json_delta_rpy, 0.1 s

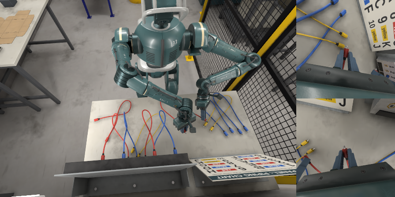R 513 91 85, 23 10 -97, 43 -91 0, 14. L 439 229 58, 65 7 -75, 64 -59 50, 14. Base. Camera 750 -108 887, -49 1 -87, 7 100 -2

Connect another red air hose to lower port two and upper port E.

{"right": {"position": {"x": -14.1, "y": -8.8, "z": 22.2}, "rotation": {"roll": 0.1, "pitch": 0.0, "yaw": -1.4}, "grip": 0.00}, "left": {"position": {"x": 5.1, "y": -5.8, "z": 12.2}, "rotation": {"roll": -0.9, "pitch": -0.9, "yaw": -3.0}, "grip": 0.00}}
